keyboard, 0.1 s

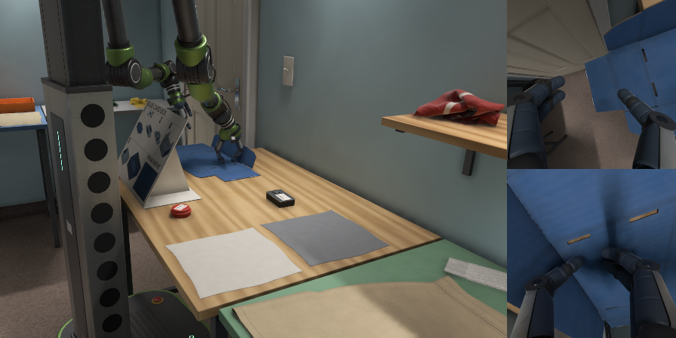R -90 518 1677, -7 99 12, -96 -3 -29, 25, tips 0 -21 144, 12 22 146, -12 21 146. L -285 408 1904, 32 86 39, 18 35 -92, 78, tips 0 48 145, 12 -46 147, -12 -47 147. Base. Camera 537, 1 32 95, 100 -3 0

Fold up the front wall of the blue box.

R> z3 thumb 0 -1 0 L> d4 r2 s3 i1 e4 l1
